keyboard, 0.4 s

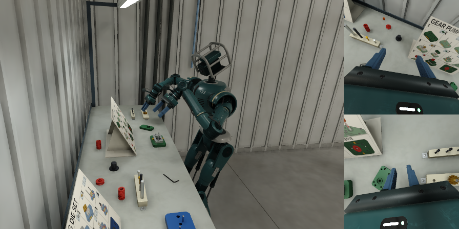R -195 694 1946, -52 83 -20, -34 1 94, 28. L -55 502 1368, -67 68 -28, -38 1 92, 82. Base. Camera 817, 2 35 94, 100 -6 0

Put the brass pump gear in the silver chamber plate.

R> d13 f5 w89 k1 q1 j3
